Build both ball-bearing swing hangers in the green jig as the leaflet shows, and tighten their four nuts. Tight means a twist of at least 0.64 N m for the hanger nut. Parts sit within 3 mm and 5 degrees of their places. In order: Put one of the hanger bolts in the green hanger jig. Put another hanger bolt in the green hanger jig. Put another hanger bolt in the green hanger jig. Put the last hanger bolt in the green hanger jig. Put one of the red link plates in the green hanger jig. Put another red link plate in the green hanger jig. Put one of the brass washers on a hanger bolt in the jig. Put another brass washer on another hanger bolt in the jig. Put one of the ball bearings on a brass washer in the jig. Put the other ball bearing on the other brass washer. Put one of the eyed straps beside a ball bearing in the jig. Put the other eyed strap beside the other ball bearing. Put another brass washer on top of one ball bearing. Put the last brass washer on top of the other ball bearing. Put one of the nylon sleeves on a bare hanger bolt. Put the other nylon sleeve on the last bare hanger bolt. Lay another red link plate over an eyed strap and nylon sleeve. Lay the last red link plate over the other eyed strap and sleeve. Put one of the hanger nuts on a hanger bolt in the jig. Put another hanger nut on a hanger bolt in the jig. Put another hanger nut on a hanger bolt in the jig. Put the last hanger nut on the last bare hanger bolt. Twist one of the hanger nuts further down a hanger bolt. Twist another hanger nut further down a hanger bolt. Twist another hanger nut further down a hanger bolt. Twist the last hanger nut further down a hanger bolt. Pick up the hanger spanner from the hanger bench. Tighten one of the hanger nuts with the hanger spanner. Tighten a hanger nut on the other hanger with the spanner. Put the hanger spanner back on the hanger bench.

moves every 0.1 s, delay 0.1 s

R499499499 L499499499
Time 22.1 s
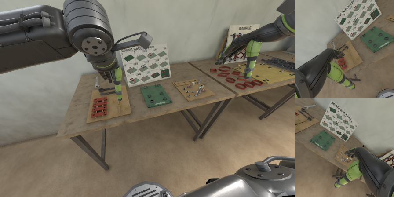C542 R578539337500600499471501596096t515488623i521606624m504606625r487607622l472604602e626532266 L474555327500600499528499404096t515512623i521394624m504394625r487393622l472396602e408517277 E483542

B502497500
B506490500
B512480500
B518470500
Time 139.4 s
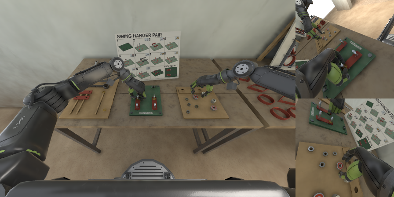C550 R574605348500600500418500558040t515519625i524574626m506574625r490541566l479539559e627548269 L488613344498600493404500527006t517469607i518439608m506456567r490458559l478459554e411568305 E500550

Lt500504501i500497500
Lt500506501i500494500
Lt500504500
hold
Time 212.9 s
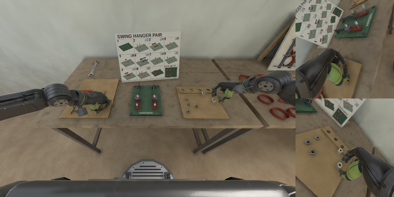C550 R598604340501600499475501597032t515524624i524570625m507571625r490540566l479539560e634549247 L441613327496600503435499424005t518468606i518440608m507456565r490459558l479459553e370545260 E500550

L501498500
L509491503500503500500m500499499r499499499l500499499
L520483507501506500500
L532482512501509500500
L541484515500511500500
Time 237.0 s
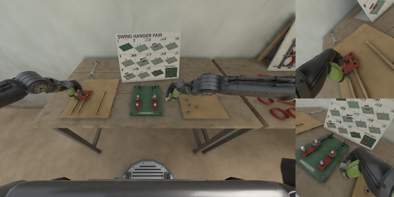C550 R530603339474596493473500596007t515531624i515561626m506545563r490543556l478542551e617537285 L402607347499600503499503400021t515479625i515428625m506457574r490460566l479461560e369547252 E500550

R507496509505489485500
R508497509505489485500
R506497508505489486500e489486507
R504498508507489486500
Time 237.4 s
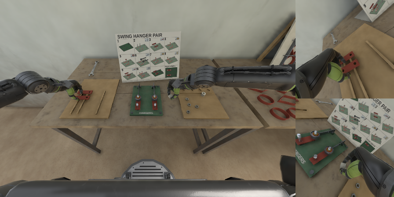C550 R534602343497600498457501590007t515531624i515561626m506545563r490543556l478542551e613531288 L402607347499600503499503400021t515479625i515428625m506457574r490460566l479461560e369547252 E500550

R502499507508489486500
R501500507509489487500
R501501507509489488500
R500501507509489488500
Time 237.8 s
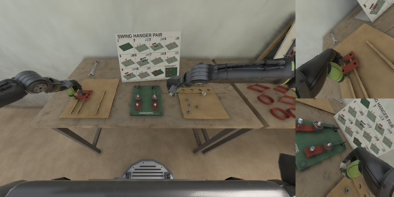C550 R535603347515598512442499581007t515531624i515561626m506545563r490543556l478542551e608529291 L402606347499600503499503400021t515479625i515428625m506457574r490460566l479461560e369547252 E500550

R500500507509489488500
R501501507510489487500
R501502506510489488500e491496506
R501503505511489489500
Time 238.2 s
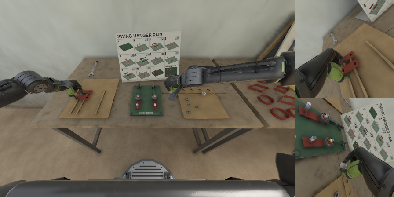C550 R535603351528592527430500572007t515531624i515561626m506545563r490543556l478542551e604527294 L402607347499600503499503400021t515479625i515428625m506457574r490460566l479461560e369547252 E500550

R500503504512489490500
R500505503512489491500
R501506504512489491500
R501506504512489491500e503517503
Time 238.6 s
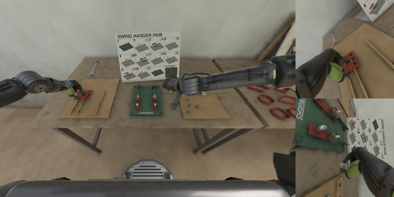C550 R535605354535580548419500559007t515531624i515561626m506545563r490543556l478542551e604530296 L402607347499600503499503400021t515479625i515428625m506457574r490460566l479461560e369547252 E500550

R501506504513489491500t502512496e508522501
R502510503514489493500
R502514501514490496500
R502515500513491498500
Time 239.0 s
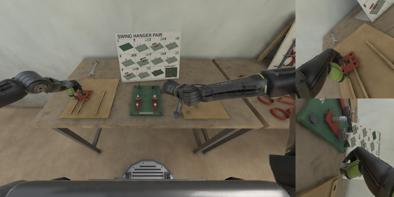C550 R535609356533565569411498545007t516531624i515561626m506545563r490543556l478542551e607540296 L402607347499600503499503400021t515479625i515428625m506457574r490460566l479461560e369547252 E500550

R502512499511493498500
R501507499506496499500
hold
hold
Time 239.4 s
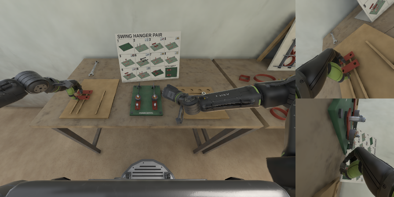C550 R535613356529557577408495538007t516531624i515561626m506545563r490543556l478542551e609546295 L402607347499600503499503400021t515479625i515428625m506457574r490460566l479461560e369547252 E500550

hold
R501501499
R501504499
R501506499
R500505499
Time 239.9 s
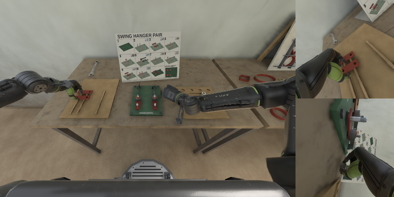C550 R535614356529557577408495538007t516531624i515561626m506545563r490543556l478542551e609548295 L402607347499600503499503400021t515479625i515428625m506457574r490460566l479461560e369547252 E500550

hold
hold
hold
Rt501506499i501494499
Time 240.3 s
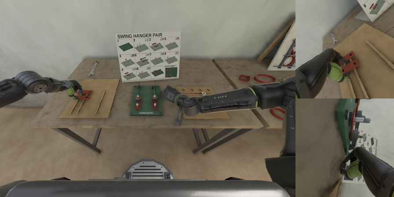C550 R535615356529557577408495538007t515531624i515561626m506545563r490543556l478542551e608548295 L402607347499600503499503400021t515479625i515428625m506457574r490460566l479461560e369547252 E500550

Rt499500500i500499500
Rt500498500i500502500
Rt500496500i500504500
Rt501490500i500512499m500500502r500499502l500499501
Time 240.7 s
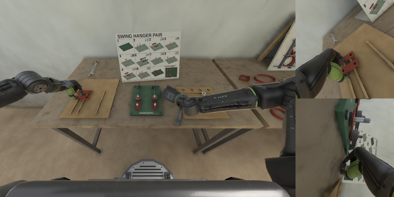C550 R535615356529557577408495538010t515529624i515564626m506545563r490543556l478542551e608548295 L402607347499600503499503400021t515479625i515428625m506457574r490460566l479461560e369547252 E500550

Rt500489500m500497504r501496503l501498505
Rt500494500i500507499m500499507r500499505l500499503
Rt500497500i500502500m500500506r500499504l501498506
Rt500501500m500500506r500500506
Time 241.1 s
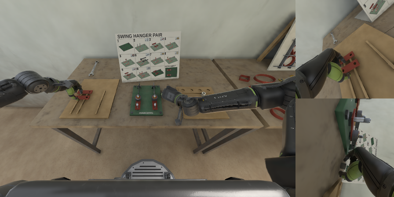C550 R535615356529557577408495538023t515520624i515573625m506543568r490541560l478540555e608548295 L402607347499600503499503400021t515479625i515428625m506457574r490460566l479461560e369547252 E500550

Rm500500505r500499505
R501494500r500500504l500500502
R501484500r500500502e502487498
R501479499498500501500e504480496
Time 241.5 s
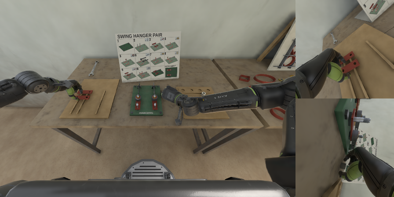C550 R535612357529557577408495538023t515521624i515574625m506543574r490540565l478539559e609546295 L402607347499600503499503400021t515479625i515428625m506457574r490460566l479461560e369547252 E500550

R502481499493500503500
R503486500487501505500
R504488501481502508500e505479491
R504489501478502509500e504479491
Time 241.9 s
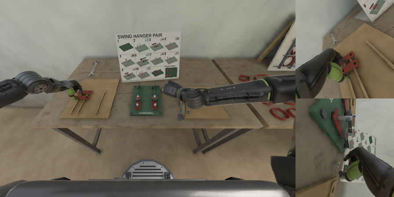C550 R536607356525573564409496540023t515521624i515574625m506543574r490540566l478539559e610537292 L402607347499600503499503400021t515479625i515428625m506457574r490460566l479461560e369547252 E500550

R504489501477502509500e498474494
R503489501478502509500e492469497
R503491501481502508500e489470498
R504492501483502507500e491480499
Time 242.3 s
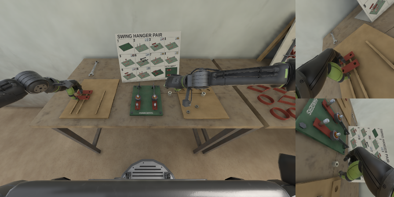C550 R537603356516591538410498544023t515521624i515574625m506543574r490540566l478539559e608525290 L402607347499600503499503400021t515479625i515428625m506457574r490460566l479461560e369547252 E500550

R504493501484502507500e498496500
R503492502481502508500e506515502
R503492501479502509500e507525505
R502493499483501508500
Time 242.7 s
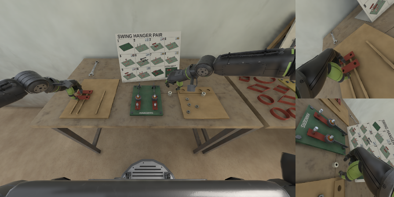C550 R538601357507599515412500547023t515521624i515574625m506543574r490540566l478539559e609529291 L402607347500600503499503400021t515479625i515428625m506457574r490460566l479461560e369547252 E500550

R502494499488500505500
R501497499494500502500
hold
hold
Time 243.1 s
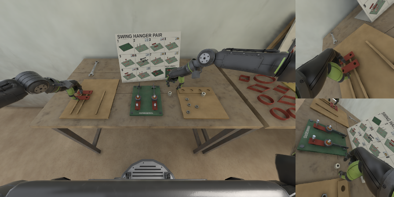C550 R538599356501600500412501547023t515521624i515574625m506543574r490540566l478539559e609532292 L402607347499600503499503400021t515479625i515428625m506457574r490460566l479461560e369547252 E500550

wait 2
Rt500496501i500505501m500500506
Rt500485502i501516502m499506525
Rt500475501i503525501m498530545
Rt500472498i506525498m497554544
